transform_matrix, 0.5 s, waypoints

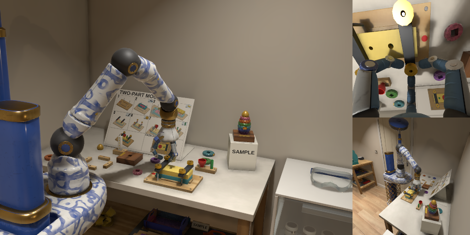R 443 -208 68, 0 0 -100, 58 82 0, 34, tips 0 -25 132, 22 13 133, -21 13 133. Base. Camera -926 -797 708, 89 36 -29, 39 -92 4
matrix: -0.817 0.577 -0.002 0.443 0.577 0.817 -0.001 -0.208 0.001 -0.002 -1.000 0.068; gripper: 0.034; thumb: 0.000 -0.025 0.132; index: 0.022 0.013 0.133; middle: -0.021 0.013 0.133
base: 0.000 0.000 0.000

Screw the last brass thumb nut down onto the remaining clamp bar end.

matrix: -0.853 -0.522 -0.001 0.443 -0.522 0.853 -0.003 -0.207 0.002 -0.002 -1.000 0.068; index: 0.022 0.012 0.133; middle: -0.021 0.012 0.133
